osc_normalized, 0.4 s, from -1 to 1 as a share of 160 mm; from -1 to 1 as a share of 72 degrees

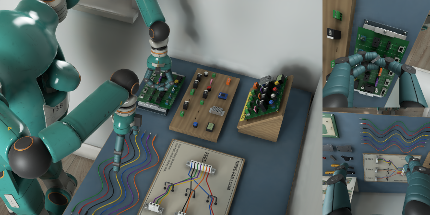R 400 -179 261, 0 0 -100, 0 100 0, 126, tips 0 -75 146, 12 74 147, -12 74 147. L 382 329 51, 8 -17 -98, -99 -13 -6, 0, tips 0 4 128, 12 -6 130, -12 -1 128. Base. Camera 691 -1154 1357, -14 72 -68, 97 24 5

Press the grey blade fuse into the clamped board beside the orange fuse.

[0.000, 0.000, 0.000, 0.000, 0.000, 0.000, -1.00, 0.000, 0.000, 0.000, 0.000, 0.000, 0.000, 0.000, 0.000, 0.000, 0.510, -0.258, 0.035, 0.019, 0.019, 0.211, 1.00, 0.000, 0.000, 0.000, 0.000, 0.006, -0.006, 0.000, 0.000, 0.000, 0.000, 0.000, 0.000]
